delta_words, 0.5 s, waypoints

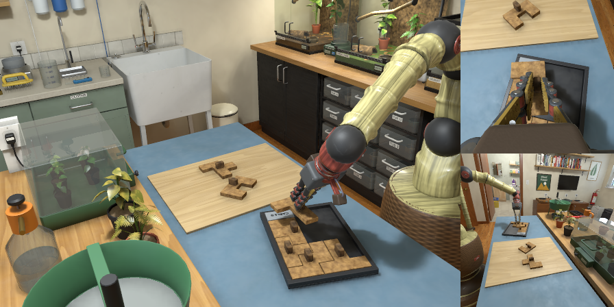R 152 624 961, -25 81 52, 91 2 41, 15. Base. Camera 1524, -3 44 90, 100 6 0

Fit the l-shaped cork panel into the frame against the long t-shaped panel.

R right 103 down 21 near 69 tipnear 1 cw 14 tipright 1 close 7 B500500500
